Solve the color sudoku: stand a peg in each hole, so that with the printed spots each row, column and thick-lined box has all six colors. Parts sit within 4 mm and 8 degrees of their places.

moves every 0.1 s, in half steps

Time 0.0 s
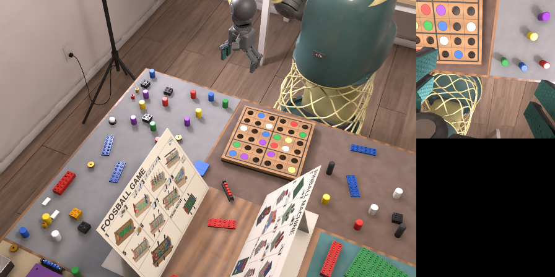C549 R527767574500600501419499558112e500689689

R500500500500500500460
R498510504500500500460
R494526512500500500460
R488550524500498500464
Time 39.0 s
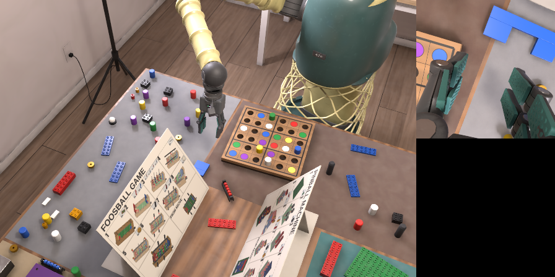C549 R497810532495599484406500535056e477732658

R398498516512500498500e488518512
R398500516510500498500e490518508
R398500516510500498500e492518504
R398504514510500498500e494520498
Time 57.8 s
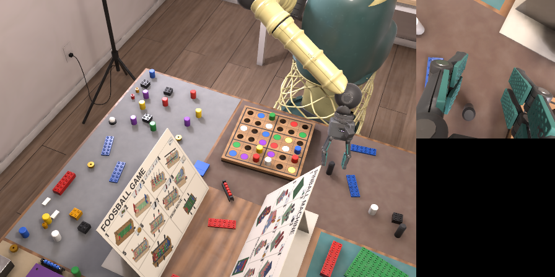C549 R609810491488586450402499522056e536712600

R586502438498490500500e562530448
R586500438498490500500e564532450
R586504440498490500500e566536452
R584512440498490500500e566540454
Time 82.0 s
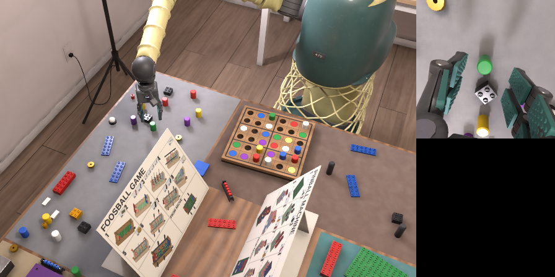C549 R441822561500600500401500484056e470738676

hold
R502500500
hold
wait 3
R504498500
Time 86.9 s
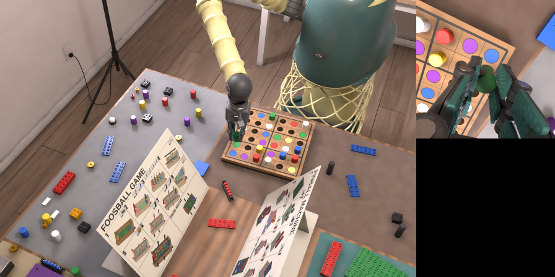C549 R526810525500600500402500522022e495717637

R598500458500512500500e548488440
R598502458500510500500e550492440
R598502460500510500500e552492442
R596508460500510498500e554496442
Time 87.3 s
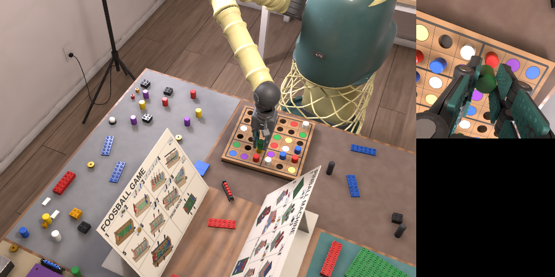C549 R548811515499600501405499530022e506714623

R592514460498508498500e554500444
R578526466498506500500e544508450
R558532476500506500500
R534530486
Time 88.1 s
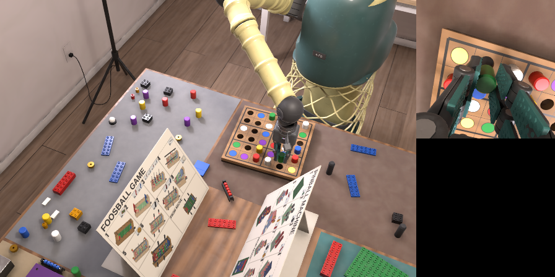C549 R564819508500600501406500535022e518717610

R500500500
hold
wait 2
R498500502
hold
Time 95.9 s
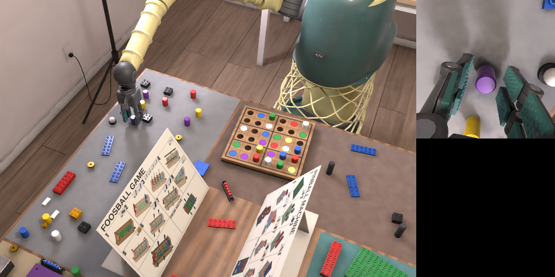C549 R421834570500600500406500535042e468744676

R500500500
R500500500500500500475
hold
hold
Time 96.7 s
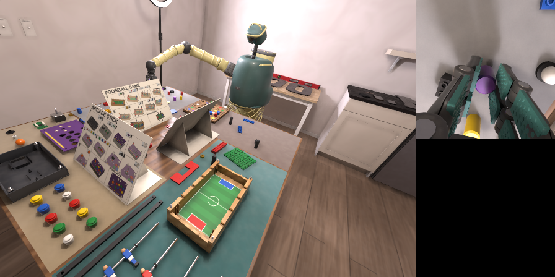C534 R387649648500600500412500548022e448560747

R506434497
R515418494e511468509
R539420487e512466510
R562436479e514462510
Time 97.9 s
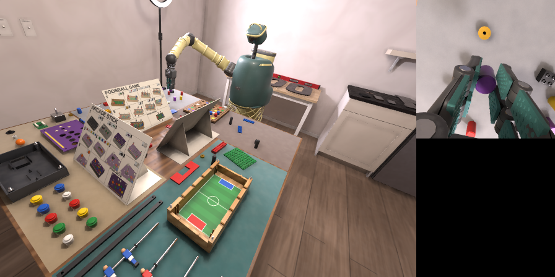C534 R435628631499600500412499548022e456541747

R602500466e512478472
R602500466e514478468
R602500464e515478464
R602500464e515478462
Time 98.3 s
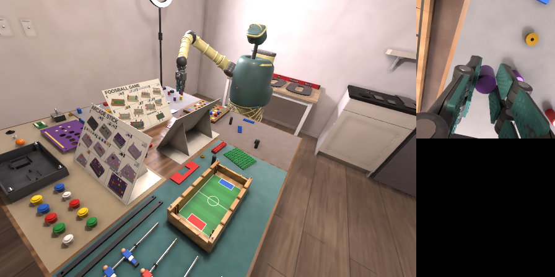C534 R458628624499600500412499547022e459536740

R600498466e516478457
R602498466e520478455
R602500466e521480451
R600500464e523478448
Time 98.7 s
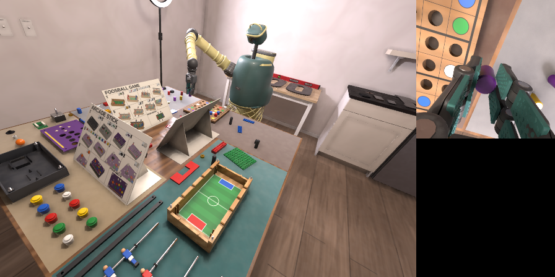C534 R480628616499600500412499547022e464530730

R600500464500500498500e527478446
R602500466e528480444
R602498466e530480443
R600498466e532480441
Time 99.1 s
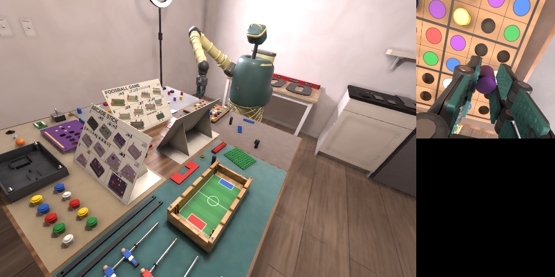C534 R502628608500600500412499547022e470525717

R600500466e536482438
R602500464e540484438
R602500466e542486438
R600500466e544486437
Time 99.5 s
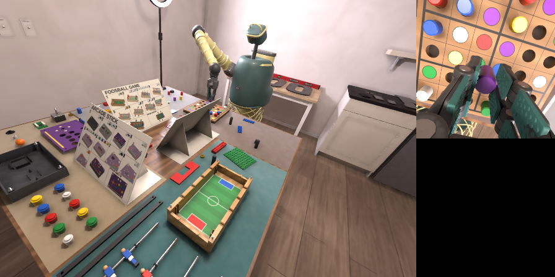C534 R524628601499600500412499547022e479521703

R598508466e545490435
R596516466e545496433
R581524473e538502440
R560530480
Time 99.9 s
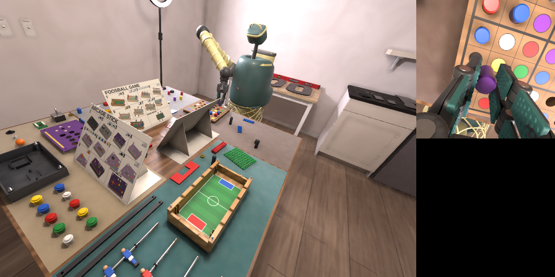C534 R543632594499600500412499547022e489520688

R535532489
R516526496500500498500
R504514499
R500504500
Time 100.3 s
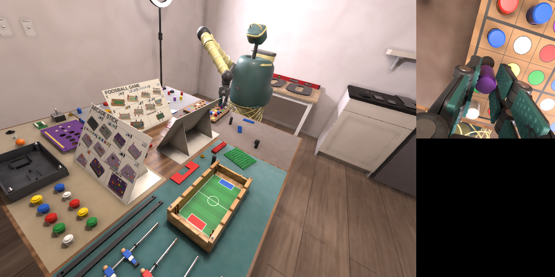C534 R547637593500600500412500547022e492521683

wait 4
R498500500
hold
hold
hold
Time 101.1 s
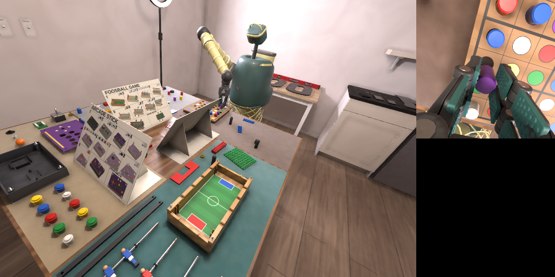C534 R546637593500600500412500547022e492521683

R500514500
R500526498
R500530498e496516486
R498528498e494516489
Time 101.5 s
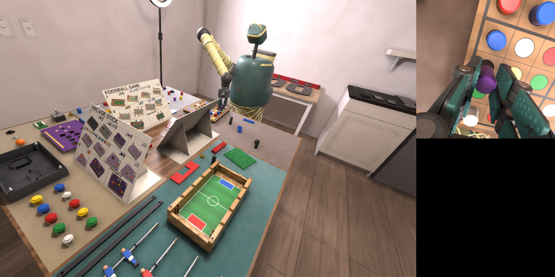C534 R546641593500600500412500547022e492523681

R498524500e499512490
R500518500e501508492
R502516500e501506494
R500516500e499506494
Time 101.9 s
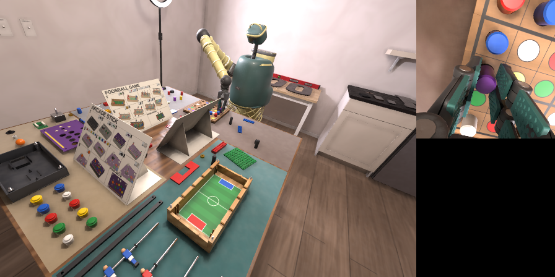C534 R546646592500600500412500547022e491525680

R500516500e499508494
R500514500
hold
hold
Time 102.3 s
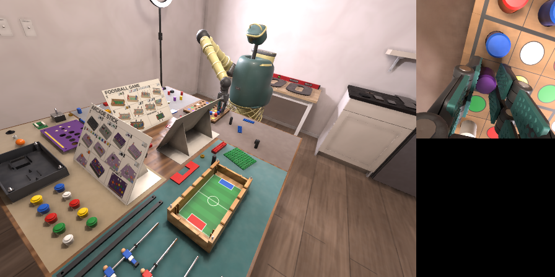C534 R546649592500600500412500547022e491527678

hold
R500500500500500500511
hold
hold
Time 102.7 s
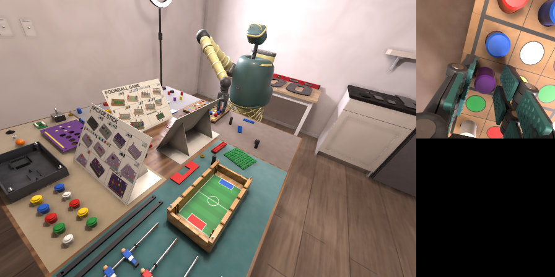C534 R546649592500600500412500547033e491527678

hold
R500496500
R500478500
R500458502500500500523
R491436509e493474535
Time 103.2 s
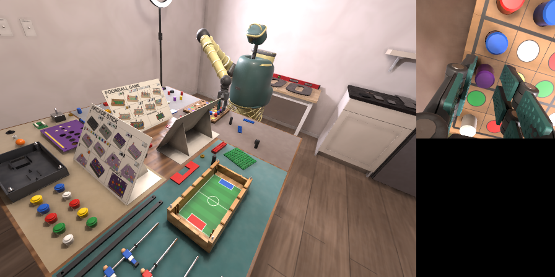C534 R546644593500600500412500547038e492524681

R478424519e483472551
R457432538e471474569
R439450555e461480584
R427470567e454490589
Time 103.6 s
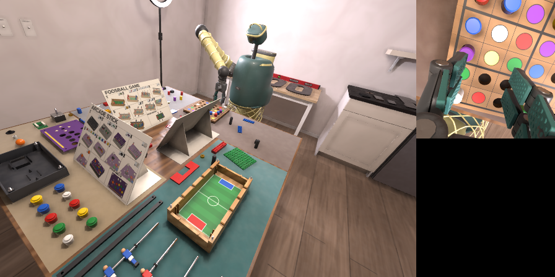C534 R537630600500600500412500547056e486519696

R419486572e452498592
R419496572e454504591
R419500572e456508591
R419500572e458512593
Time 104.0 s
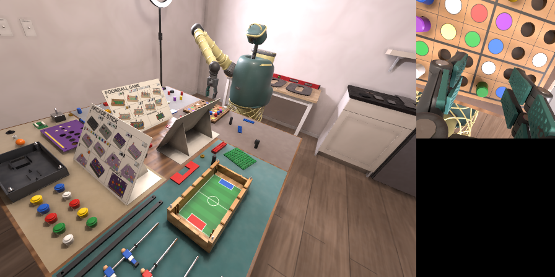C534 R519628616501600499412501547056e475519716

R417500572e463514594
R417500572e467516596
R417500574e469520597
R419500574500500502500e473524597
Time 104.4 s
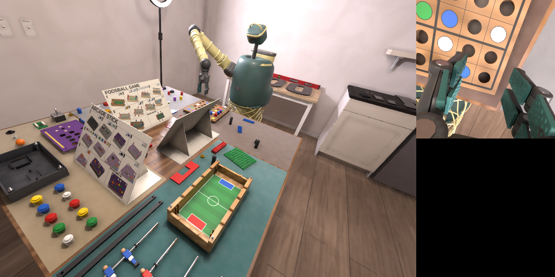C534 R501628633501600499412501547056e467523739

R419500572e477526596
R419500572e481528596
R419502572502500502500e485532593
R417500572e487536593
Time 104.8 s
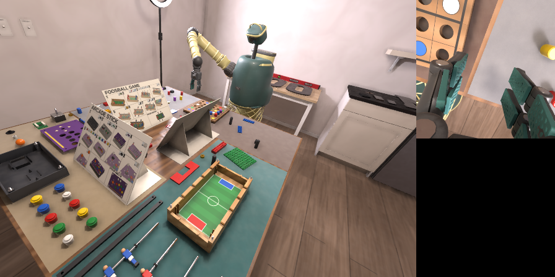C534 R484628649501600499412501547056e463530761

R417500572e491538592
R417502572e494538590
R417506572e498542585
R419514572e499544579
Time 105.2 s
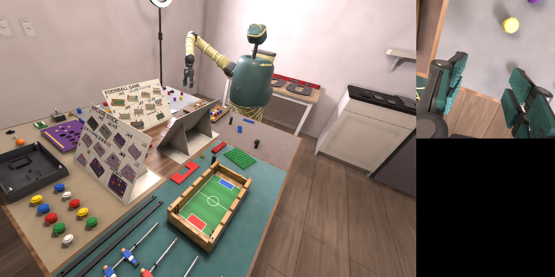C534 R466628665501600499412501547056e461540781

R425524567e498550571
R439536553e495546551
R455546539
R476542519
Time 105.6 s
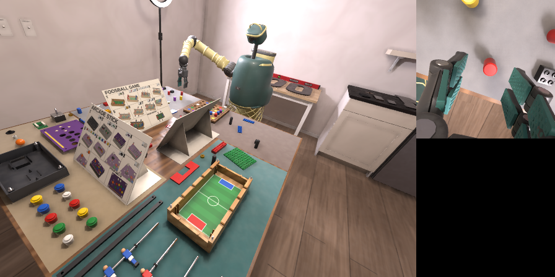C534 R452636677501600499412501547056e460550794

R491530507
R498514502
R500504500
R502500500500500502500
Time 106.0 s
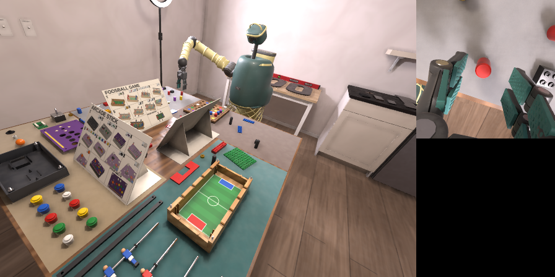C534 R451640678500600500412501547056e460551794

hold
hold
hold
hold
R502510500500500500486
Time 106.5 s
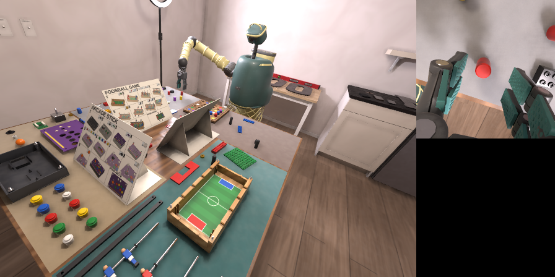C534 R451640678500600500412500547056e460551794

R504524499
R504534499
R504536499e493514495
R502532502e493516495
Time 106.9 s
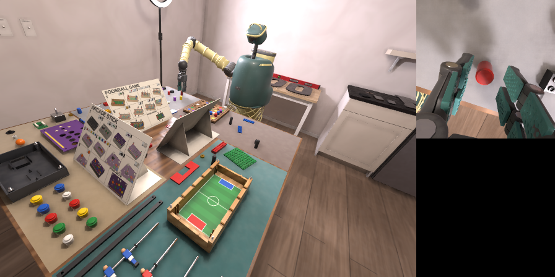C534 R452647678500600500412500547042e459553792

R500528500e494512497
R500520498
R502512500
hold
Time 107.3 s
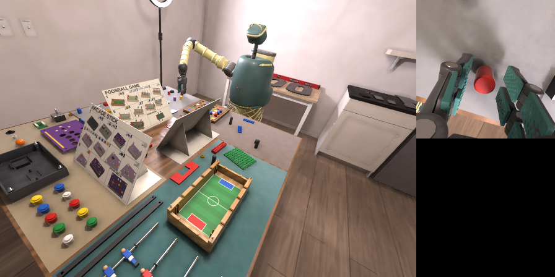C534 R452652678500600500412500547042e458554792

hold
R500498500500500500475
hold
hold
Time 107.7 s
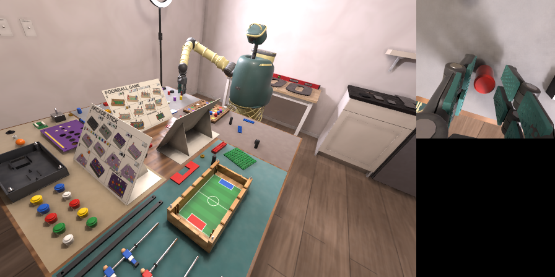C534 R452652678500600500412500547026e458554792

R502500498
R502496498
R502482500
R502462500500500500494
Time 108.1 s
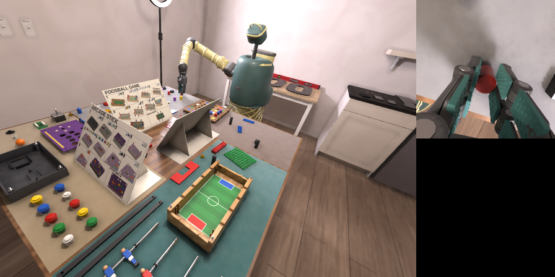C534 R452650678500600500412500547022e458554792

R504438497
R509422491e513474506
R523424477e509470489
R539436460
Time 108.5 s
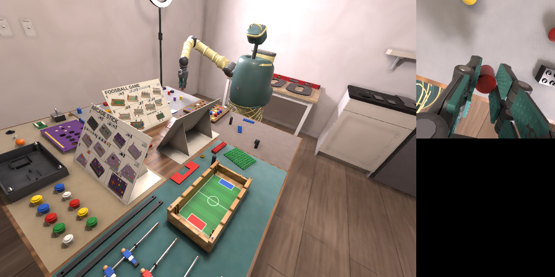C534 R454635676500600500412500547022e460549793

R557454444
R568470434e502450429
R571486431e501458423
R573494429e503462419
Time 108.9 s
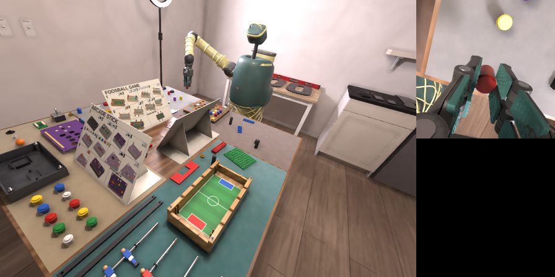C534 R468628662499600501412499547022e461537778

R573498429e504464415
R573500429e506466412
R575502429e510470410
R575506429e512474410
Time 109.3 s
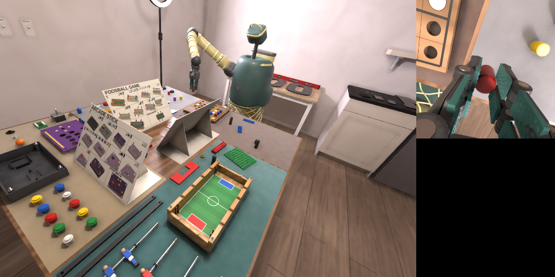C534 R484628647499600501412499547022e463529758

R571512431e513478407
R568516434e514484411
R555526446500502498500e509494422
R541532458
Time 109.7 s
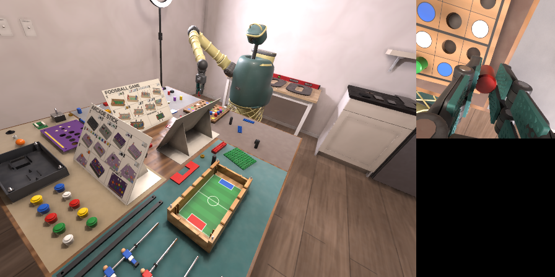C534 R498631633499600501412499548022e466525738

R523532477498500498500
R511526490
R504514499
hold
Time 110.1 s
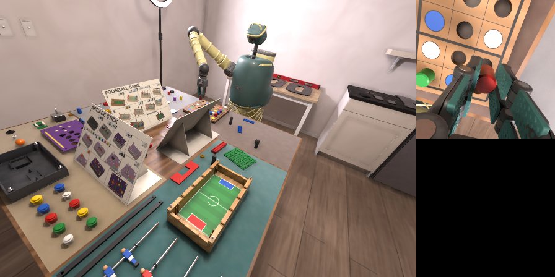C534 R501637630500600500412500548022e466526732

hold
R500512500
R500526500
R502530500e492514489
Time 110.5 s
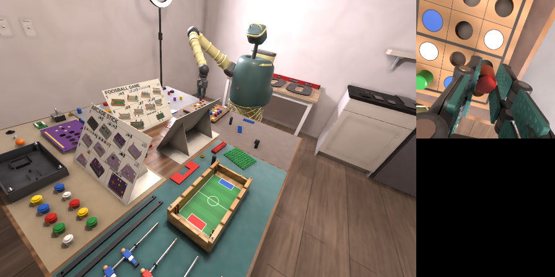C534 R501640630500600500412500548022e466527730

R502526500e493514491
R502524502
R500520500
R500516500
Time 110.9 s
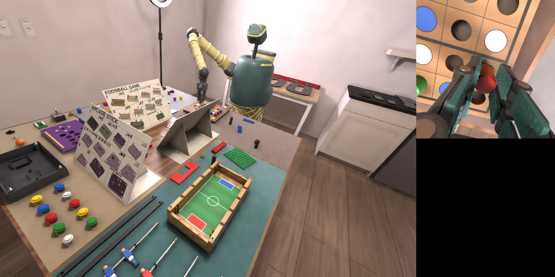C534 R501645630500600500412500547022e465529728

R500514500
R500518500
R500514500
R502506500
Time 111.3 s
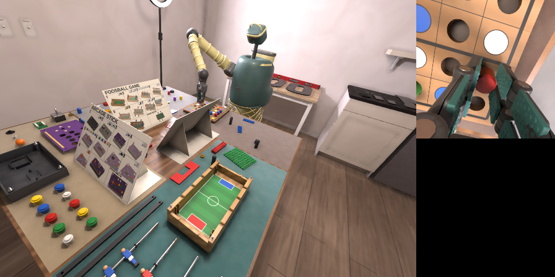C534 R501648630500600500412500548022e465530727

hold
hold
R500500500
R500500500500500500511
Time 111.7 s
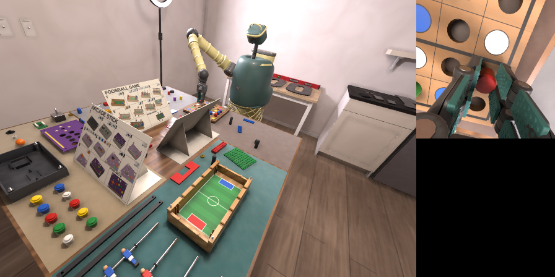C534 R501649630500600500412500548022e465530727

hold
hold
hold
R500496500
R500478500e499496510
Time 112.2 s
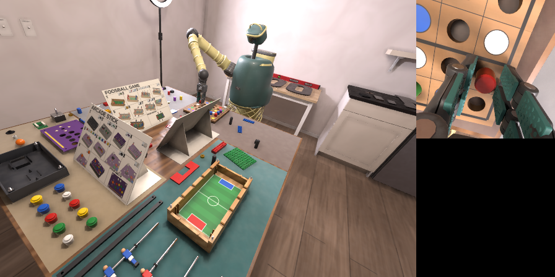C534 R501648630500600500412500548033e465530727

R498458500500500500523e503490522
R489436506e505482536
R476426514e503482552
R451434527e496492569
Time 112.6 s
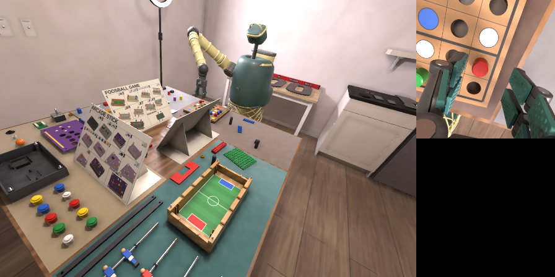C534 R498636631500600500412500548056e465526735

R429450540e489506580
R412470547e485516583
R406486550e483524577
R404496552e484528575
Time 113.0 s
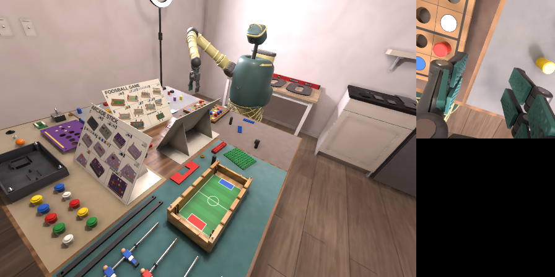C534 R480628641501600500412501548056e462530753

R407500553e486530571
R404502552e487532566
R404500552e490532562
R404502552e494530557
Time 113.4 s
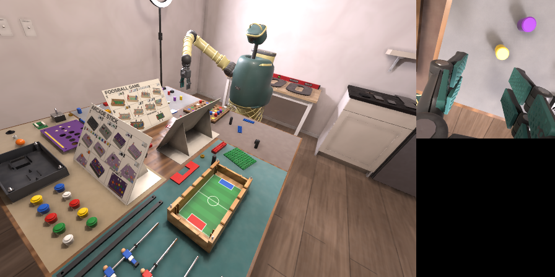C534 R460628653501600500412501548056e459537769

R404500552e495530553
R404500552e495530549
R404500552e496530545
R404500552e498528541
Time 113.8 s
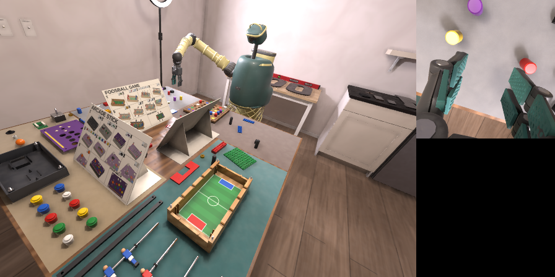C534 R439628664501600500412501547056e458544780

R404502552e497528537
R404504552e498522531
R404508552e497524525
R406514550e495528519
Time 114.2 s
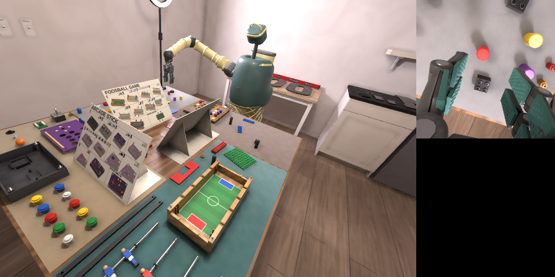C534 R418628676501600500412501547056e458550787

R412526549
R429538540
R449546527501500504500
R472542514
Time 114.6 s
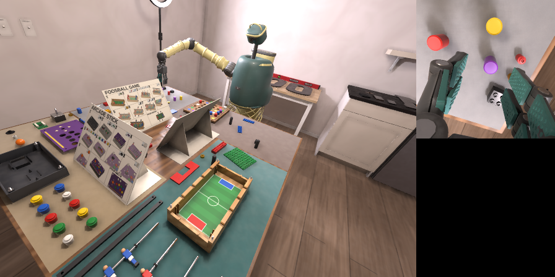C534 R402636685501600500412501547056e456555789

R489530506
R498514500
R502504498
hold
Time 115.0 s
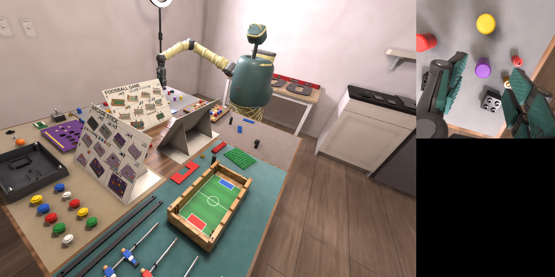C534 R400640685500600500412500547056e456556789

hold
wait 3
R504498497
hold
hold
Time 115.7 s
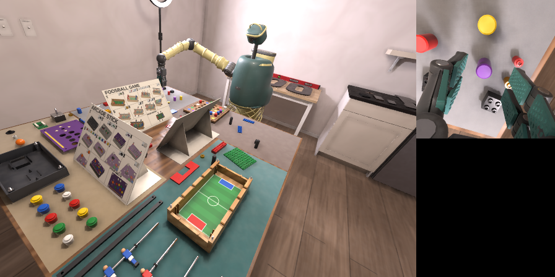C534 R400640685500600500412500547056e456556789

R500498500
hold
R502504500500500500486
R504516499e496512503
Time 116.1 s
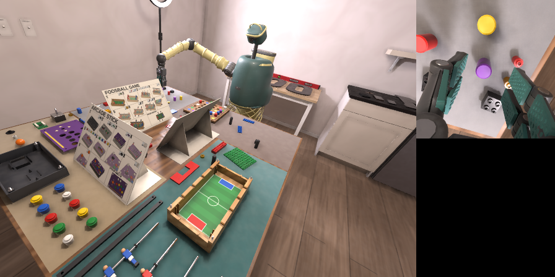C534 R400641685500600500412500547056e456556789

R504528501
R502534502
R502534502
R504530499
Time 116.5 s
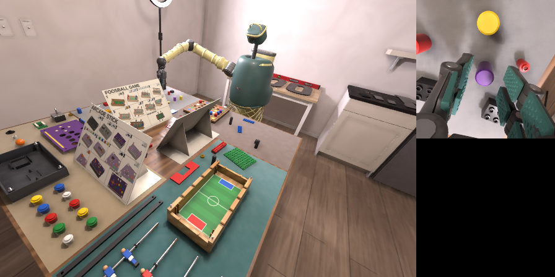C534 R401648685500600500412500547042e455559788

R502522500
R500514500
R502506500
hold
